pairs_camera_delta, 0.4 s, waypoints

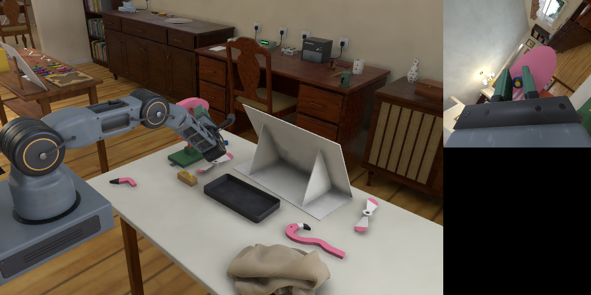R -79 -138 1415, -27 -77 57, 50 40 77, 21. Base. Camera 1556, 1 -88 -47

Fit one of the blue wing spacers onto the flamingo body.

position x=-8 y=-4 z=+7 grip=-21 | base forward=+0 left=+0 turn_left=+0.0
